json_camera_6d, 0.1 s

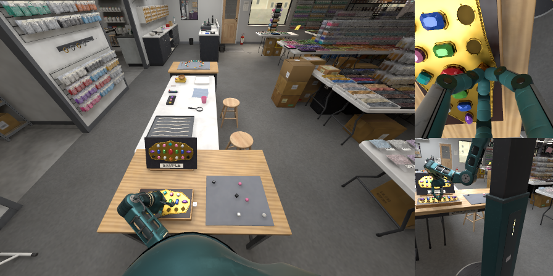R -250 378 725, -1 71 71, -62 55 -56, 2, tips 0 -8 153, 9 5 153, -8 5 153. Base. Head -19 45. Camera 834, 0 -71 -71
{"arm": {"position": [-0.250, 0.378, 0.725], "rotation": [0.783, 0.445, -0.435, -0.622, 0.551, -0.556], "gripper": 0.002, "thumb": [0.000, -0.008, 0.153], "index": [0.009, 0.005, 0.153], "middle": [-0.008, 0.005, 0.153]}, "base": [0.000, 0.000, 0.000], "head": [-0.339, 0.786]}

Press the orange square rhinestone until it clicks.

{"arm": {"position": [-0.249, 0.386, 0.734], "rotation": [0.782, 0.439, -0.442, -0.623, 0.551, -0.556], "gripper": 0.000, "thumb": [0.000, -0.003, 0.150], "index": [-0.002, -0.001, 0.148], "middle": [0.001, 0.000, 0.148]}, "base": [0.000, 0.000, 0.000], "head": [-0.339, 0.786]}
